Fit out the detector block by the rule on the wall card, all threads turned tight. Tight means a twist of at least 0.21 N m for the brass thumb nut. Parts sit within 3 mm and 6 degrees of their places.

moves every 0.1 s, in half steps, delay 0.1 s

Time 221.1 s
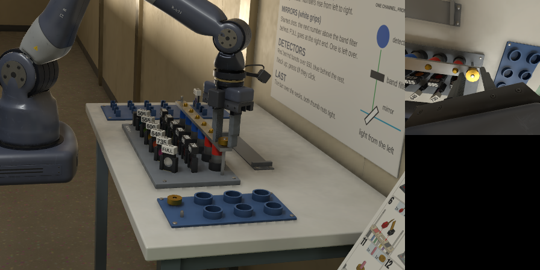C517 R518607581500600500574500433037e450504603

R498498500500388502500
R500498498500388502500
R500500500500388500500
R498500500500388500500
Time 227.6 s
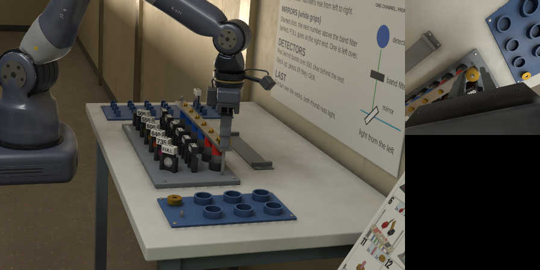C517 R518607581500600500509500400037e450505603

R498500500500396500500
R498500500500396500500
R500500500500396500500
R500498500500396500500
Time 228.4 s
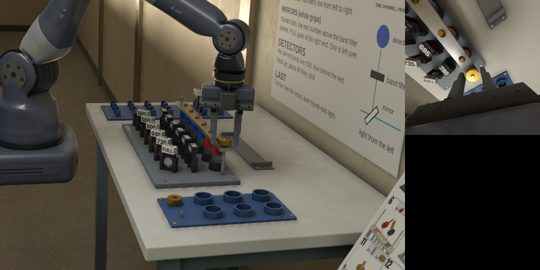C517 R518607581500600500600500508037e450505603

R498498500500396500500
R498498498500394502500
R498498500500394502500
R500500500500396500500
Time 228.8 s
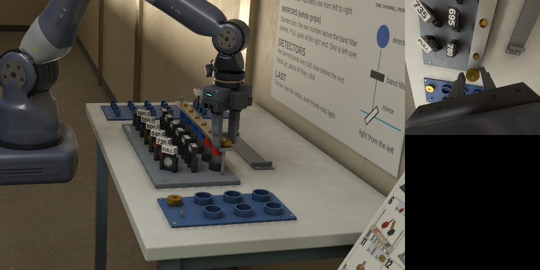C517 R518607581500600500565500576037e450504603

R500500500500398500500
R498498500500398500500
R498498500500396500500
R498500500500394500500
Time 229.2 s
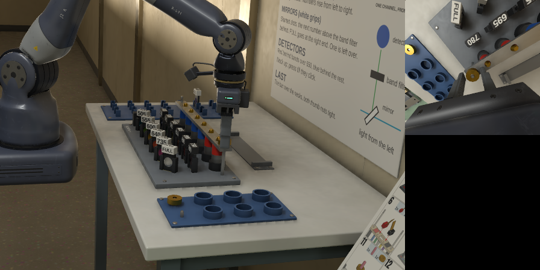C517 R518607581500600500492500600037e450505603

R500500500498420500463
R500498500498462500500
R498498500
hold
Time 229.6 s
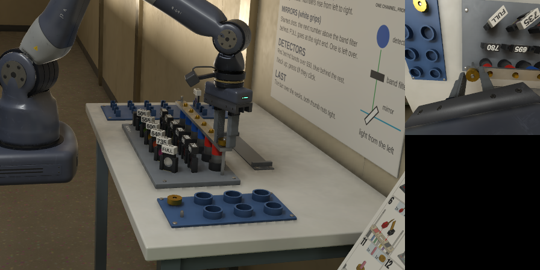C517 R519607581500600500440500580028e450505603

hold
hold
R498500500500526500500
R498500500500568500500
R498500500500596500500
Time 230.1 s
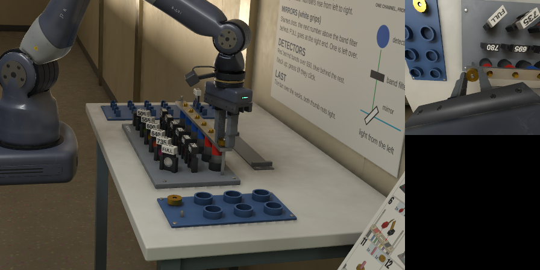C517 R519607581500600500446500584027e450505603

R498500500500606500500
R498500500500608498500
R498500500500608498500
R498500500500608498500
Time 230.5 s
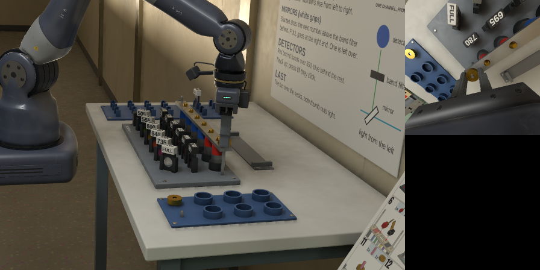C517 R519607581500600500518500598027e450505603

R498500500500608498500
R498500500500608498500
R498500500500610498500
R498500500500610498500
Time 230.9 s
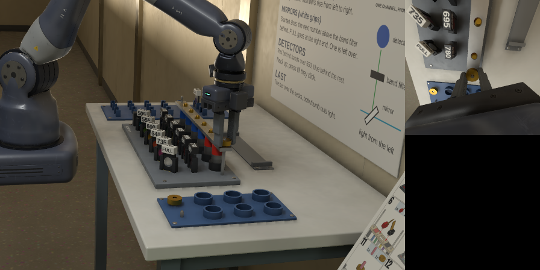C517 R519607581499600500584501554027e450505603

R498500500500606498500
R498500500500606498500
R498500500500608498500
R498500500500608498500
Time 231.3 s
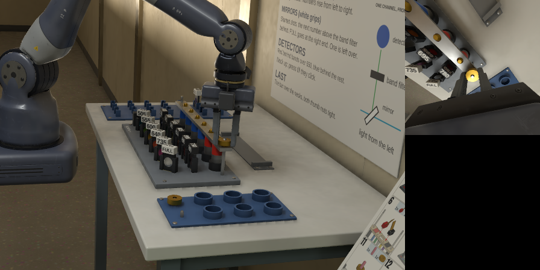C517 R519607581499600500597501476027e451505603

R498500500500608498500
R498500500500584498500
R498500500500538498500
R498500500498510498500
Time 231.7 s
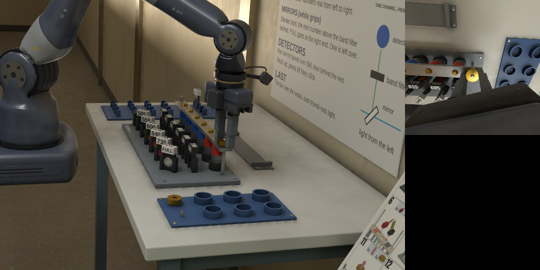C517 R519607581499600501555501417027e451505603

hold
hold
R498500500500500498511
hold
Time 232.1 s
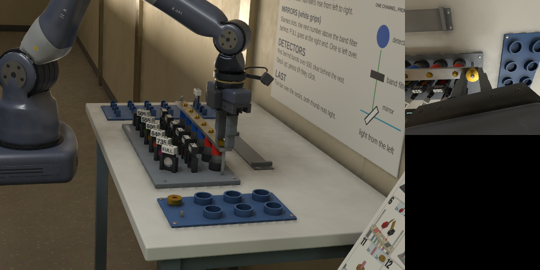C517 R519607581500600500551501414027e450505603

hold
hold
hold
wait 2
R496478494500500500506
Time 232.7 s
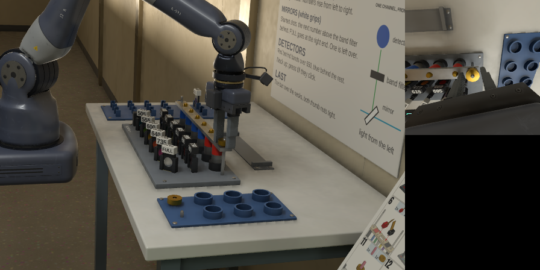C517 R518608581500600500551500414038e450505603

R490458482500496500500
R471460453500478500500
R452478423500460502500
R444490409500450502500
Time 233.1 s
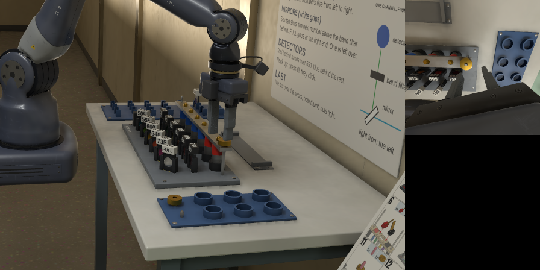C517 R514601574500600500560500420044e446502602

R442498405498446500500
R444500407498444500500
R442504407500442502500
R448526415500444502500
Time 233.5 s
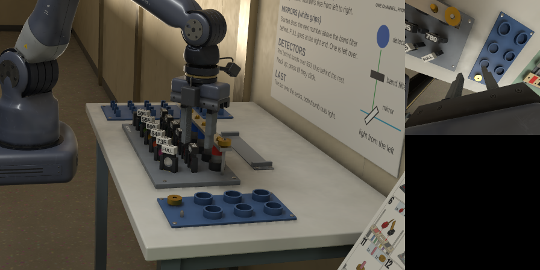C517 R502600554500600500587500451044e441501595

R456550429498446500500
R471568453498456500500
R488572478500470500500
R498556496500484500500
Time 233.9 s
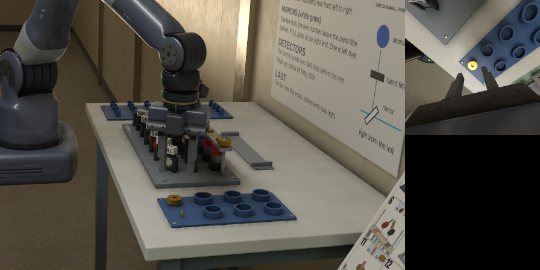C517 R494612541500600500599500485044e441505586

R498534502
R498514502
hold
hold
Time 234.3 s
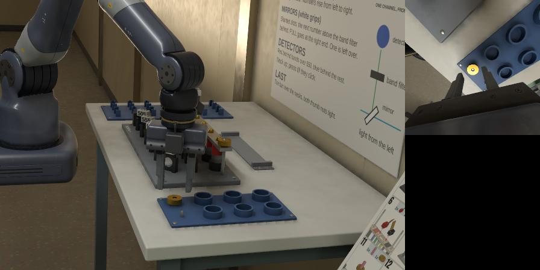C517 R494619540500600500599500489044e444508583

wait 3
R502500502
hold
hold
R498498500
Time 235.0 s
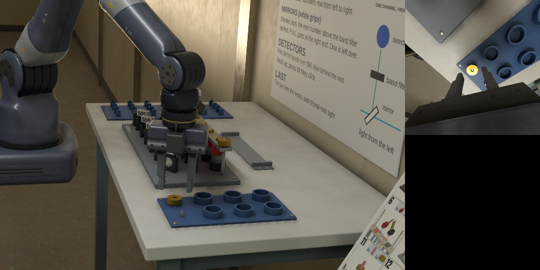C517 R494619541500600500599500489044e444508583

hold
R498506500
R498522502
R500530502
R500530502
R498522500498500500500
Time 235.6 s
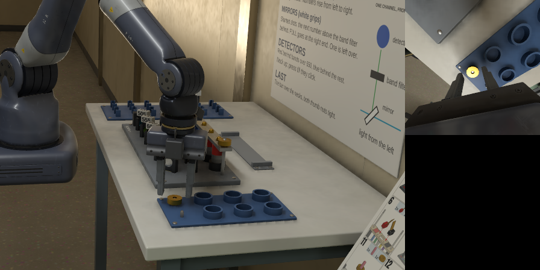C517 R494623541500600500599500489044e445509582

hold
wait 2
R500500502500500500460
R500500502500500500460
R500498500500500500460
